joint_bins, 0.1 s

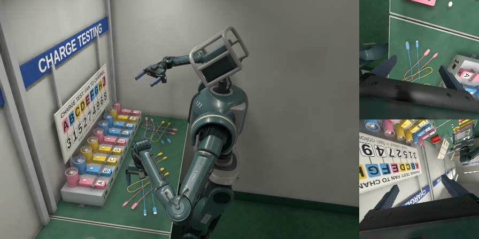R joints 10 103 -11 116 -7 37 -79, 444 -264 434, 50 82 -28, -86 51 -1, 110. L joints 27 58 -32 131 67 -106 144, 330 264 178, 0 -1 -100, 100 2 -1, 110. Torso joints 480. Base. Camera 115 1105 1068, 7 -84 -53, -99 -12 6

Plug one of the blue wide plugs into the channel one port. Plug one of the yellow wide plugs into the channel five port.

126 115 119 131 147 108 144 255 128 128 128 128 128 128 128 255 128 128 128 128
